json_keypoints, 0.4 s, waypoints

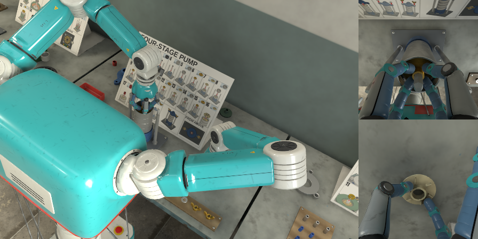R 348 -333 17, 0 0 -100, 57 82 0, 29, tips 0 -20 123, 96 0 108, 0 22 123, -97 0 108. L 327 -39 166, 1 0 -100, 72 -70 0, 19, tips 0 18 123, 16 0 122, 0 -15 122, -15 0 122. Base. Camera -333 -505 1004, 61 30 -74, 56 -82 13
{"right": {"points": [348.3, -333.9, 137.1, 334.1, -353.6, 17.1, 362.0, -313.4, 17.2], "thumb": [0.0, -20.0, 122.9], "index": [96.1, 0.0, 108.5], "middle": [0.0, 22.4, 123.3], "ring": [-96.6, 0.0, 108.0]}, "left": {"points": [325.9, -39.2, 285.7, 341.0, -52.4, 165.7, 313.2, -25.2, 165.6], "thumb": [0.0, 17.6, 122.6], "index": [16.4, 0.0, 122.1], "middle": [0.0, -14.7, 121.6], "ring": [-14.5, 0.0, 122.0]}, "base": [0.0, 0.0, 0.000]}

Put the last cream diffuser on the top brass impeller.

{"right": {"points": [348.5, -334.2, 132.4, 340.3, -345.3, 12.4, 356.4, -322.1, 12.5], "thumb": [0.0, -13.0, 121.2], "index": [91.1, 0.0, 112.5], "middle": [0.0, 14.0, 120.4], "ring": [-92.6, 0.0, 112.0]}, "left": {"points": [325.9, -38.8, 284.9, 342.7, -53.5, 165.0, 311.6, -23.1, 164.8], "thumb": [0.0, 17.1, 122.5], "index": [19.7, 0.0, 123.0], "middle": [0.0, -18.9, 122.6], "ring": [-18.6, 0.0, 122.9]}, "base": [0.5, 0.0, 0.000]}
